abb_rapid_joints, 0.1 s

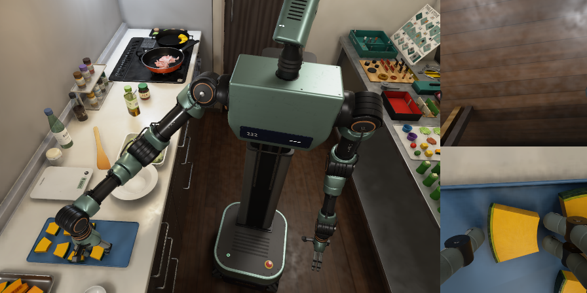R joints 22 40 64 37 -91 63, 487 -552 875, 0 0 -100, 18 -98 0, 52, tips 0 -35 146, 12 34 147, -12 34 147. L joints -17 6 43 -1 -20 1, 140 316 504, 10 9 -99, -99 4 -9, 126, tips 0 75 145, 12 -74 147, -12 -74 147. Torso joints 796. Base. Camera 785 -36 1875, -66 -15 -73, -23 97 1
T_ROB_R: MoveAbsJ [21.6,40.1,63.9,36.7,-91.0,63.2], vmax, fine, tool0;
T_ROB_R: g_MoveTo 52.1;
T_ROB_R: Set_thumb [0.0,-35.1,145.5];
T_ROB_R: Set_index [11.5,34.4,146.9];
T_ROB_R: Set_middle [-11.5,33.8,147.0];
T_ROB_L: MoveAbsJ [-17.0,5.6,42.8,-0.5,-20.3,0.6], vmax, fine, tool0;
T_ROB_L: g_MoveTo 126.1;
T_ROB_L: Set_thumb [0.0,75.1,145.5];
T_ROB_L: Set_index [11.5,-74.1,146.5];
T_ROB_L: Set_middle [-11.5,-74.1,146.5];
Set_torso [796.3];
Set_base [0.0,0.0,0.0];

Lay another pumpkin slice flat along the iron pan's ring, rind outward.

T_ROB_R: MoveAbsJ [21.5,39.8,63.4,36.4,-90.4,62.9], vmax, fine, tool0;
T_ROB_R: g_MoveTo 52.7;
Set_base [-0.1,0.0,0.0];
